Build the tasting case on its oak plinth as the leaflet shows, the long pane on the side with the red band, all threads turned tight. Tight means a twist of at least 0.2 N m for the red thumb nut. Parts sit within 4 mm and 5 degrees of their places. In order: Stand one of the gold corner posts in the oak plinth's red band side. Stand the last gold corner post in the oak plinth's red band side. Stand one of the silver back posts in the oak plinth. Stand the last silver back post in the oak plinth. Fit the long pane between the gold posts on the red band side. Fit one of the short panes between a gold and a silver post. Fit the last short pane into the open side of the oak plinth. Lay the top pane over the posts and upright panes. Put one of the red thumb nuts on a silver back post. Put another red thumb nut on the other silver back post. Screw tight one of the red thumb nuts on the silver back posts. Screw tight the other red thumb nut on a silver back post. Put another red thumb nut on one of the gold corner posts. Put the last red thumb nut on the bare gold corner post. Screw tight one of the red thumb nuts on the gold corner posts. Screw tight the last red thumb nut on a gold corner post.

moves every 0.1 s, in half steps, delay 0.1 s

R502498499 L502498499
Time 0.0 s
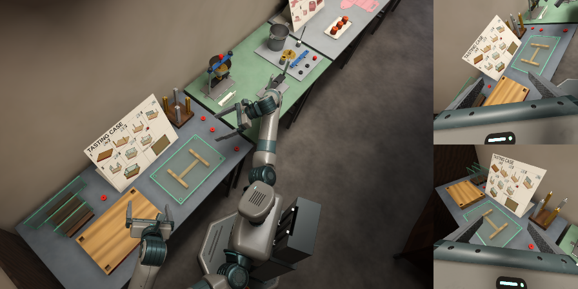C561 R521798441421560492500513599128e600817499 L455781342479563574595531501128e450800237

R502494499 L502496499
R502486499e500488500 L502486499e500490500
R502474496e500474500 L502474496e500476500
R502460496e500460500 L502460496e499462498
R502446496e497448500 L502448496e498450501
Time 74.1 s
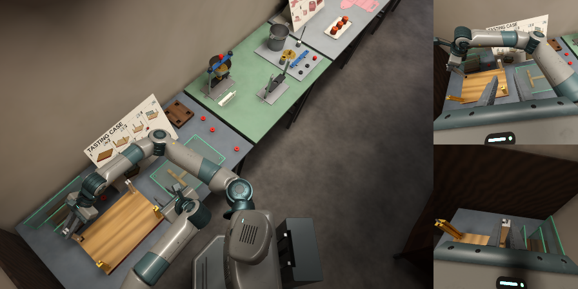C561 R370814319449564443425500566020e458796419 L468772350449571549570500571045e454738249

hold
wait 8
R504500499
R504504501
R505508502
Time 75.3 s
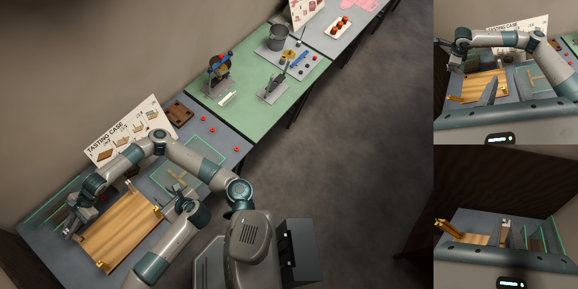C561 R370815319449564443425500566020e458795419 L468772350449571549570500571045e454739249

R508510504
R507510502
R504510501
R504510499
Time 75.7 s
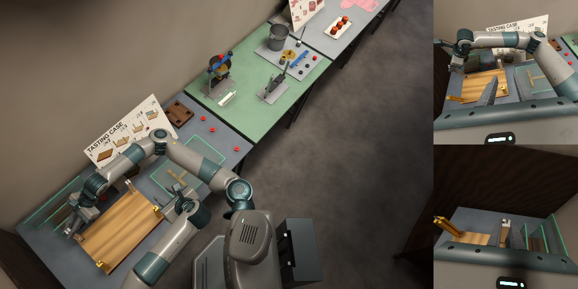C561 R371817320449564443425500566020e459797420 L468772350449571549570500571045e454739249

R501512497
R503512497
R501512497
R501512497
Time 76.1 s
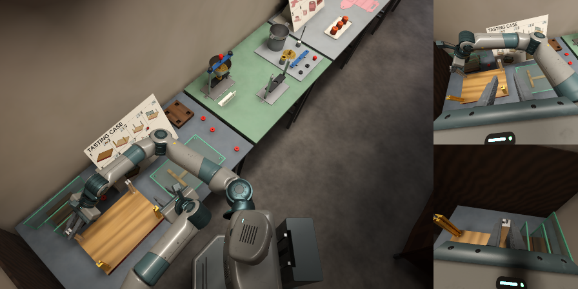C561 R371819320449564443425500566020e459798420 L468772350449571549570500571045e454739249

R502512499
R502512499
R504512499
R503510497
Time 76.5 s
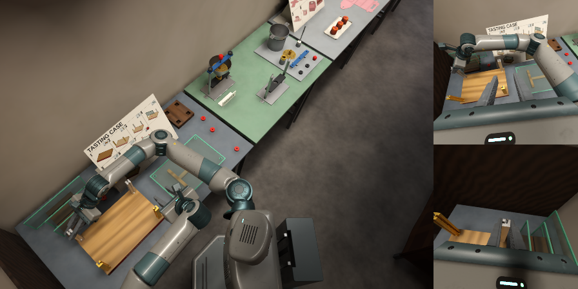C561 R371822320449564442425500566020e460799420 L468772350449571549570500571045e454739249

R503510497
R501510497
R501512497
R502510499
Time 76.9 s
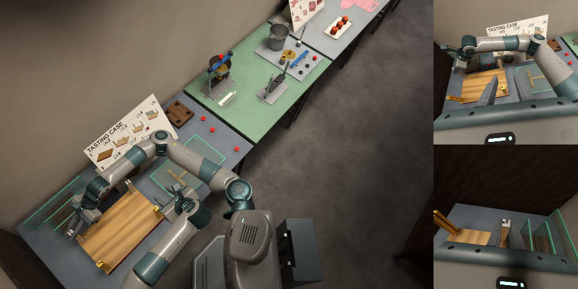C561 R371824320449564443425500566020e460801420 L468772350449571549570500571045e454739249

hold
hold
hold
R501498497
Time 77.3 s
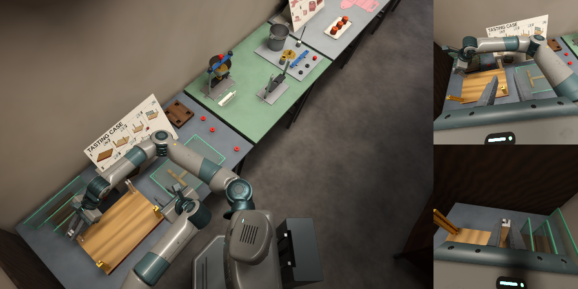C561 R371825320449564442425500566020e460801421 L468772350449571550570500571045e454739249

hold
hold
hold
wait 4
R502498499500500500526
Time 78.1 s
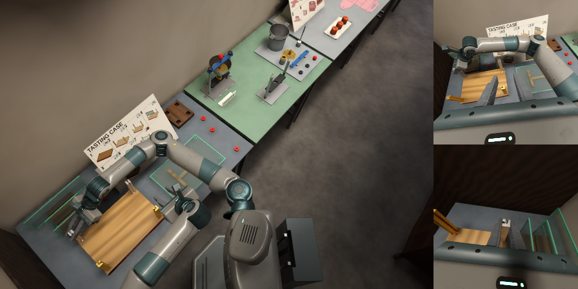C561 R371825320449564442425500566020e460801420 L468772350449571549570500571045e454739249

hold
hold
R503496497
R503494497
R508474504
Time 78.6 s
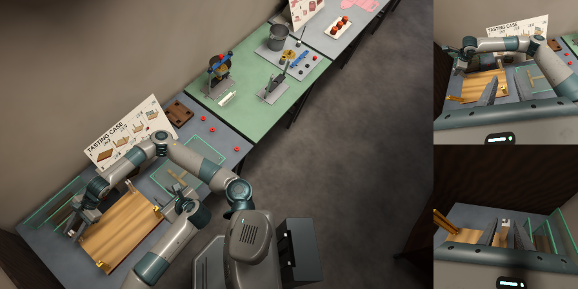C561 R371825320449564442425500566046e460801420 L468772350449571549570500571045e454739249

R512448511
R514424523
R510414535502500499482
R488432555506500498500
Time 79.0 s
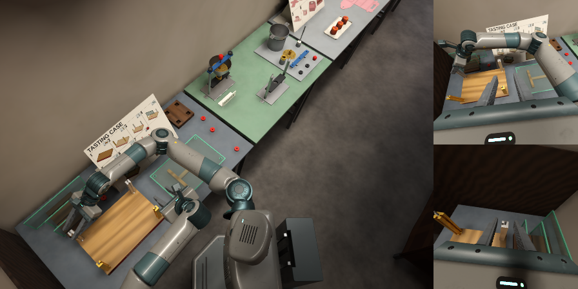C561 R372817322449564442425500566046e460798422 L468772350449571550570500571045e454739249

R462458575509498497500
R442482590511498496500
R432492598511498496500
R429496601513498493500
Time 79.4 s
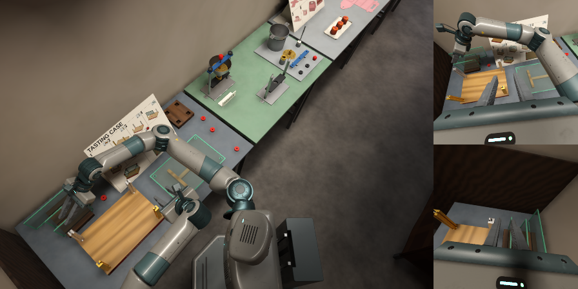C561 R366810335451568445424498565028e461793423 L468772350449571549570500571045e454739249

R430496603513500495500
R431496600513500495500
R434498595513500495500
R441508580511500496500
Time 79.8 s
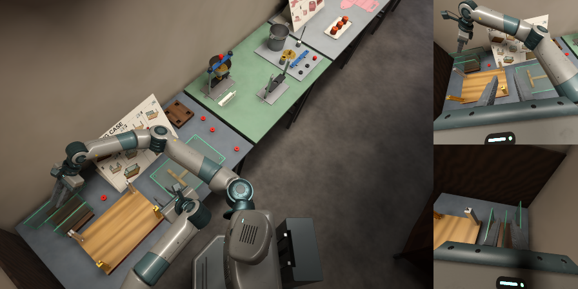C561 R353810353454573449424497564028e459789419 L468772350449571549570500571045e454739249

R450518562509500497500
R464530536
R477534512
R489528500
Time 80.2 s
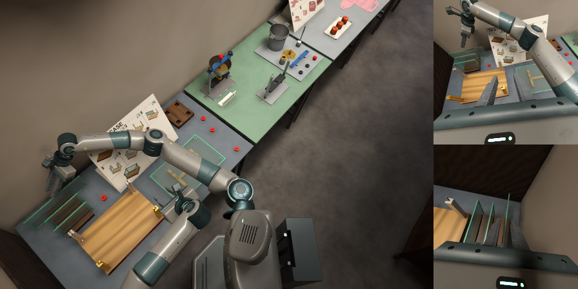C561 R345813363456576452423496564028e454787413 L468772350449571549570500571045e454739249

R496518495
hold
hold
hold
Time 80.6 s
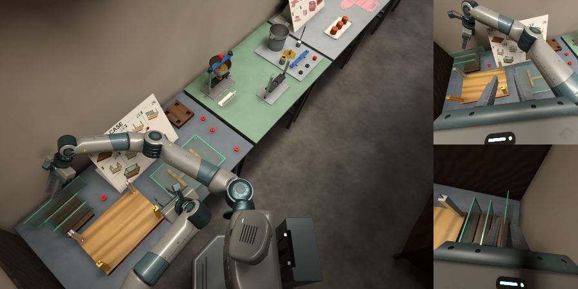C561 R344817363456576453423495564028e454789412 L468772350449571549570500571045e454739249

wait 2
R497518492
R493538487
R490554482
R490556482503500501500
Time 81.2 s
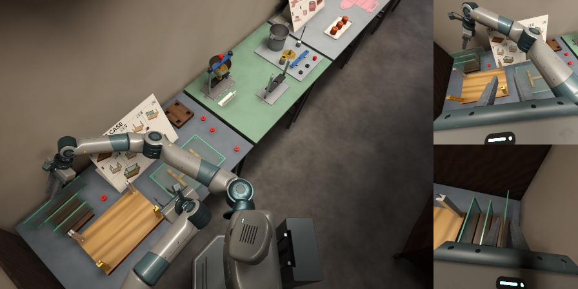C561 R343819362456576453423495564028e453790411 L468772350449571549570500571045e454739249

R490550484
R493544487
R494538489
R494534489
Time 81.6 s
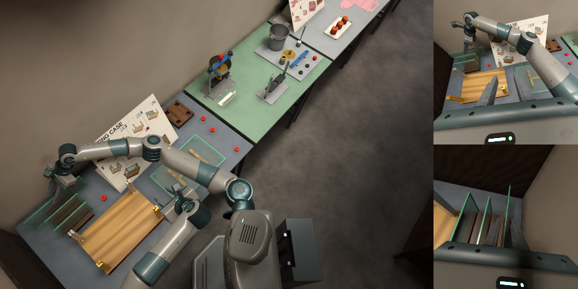C561 R341829360456577454423494564028e452794410 L468772350449571549570500571045e454739249

R497522491
R500510494
hold
hold
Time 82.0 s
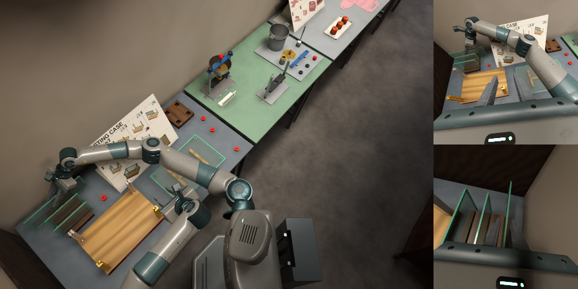C561 R340834359456577454423494564028e452797408 L468772350449571549570500571045e454739249

R504496499500500500472
hold
hold
hold
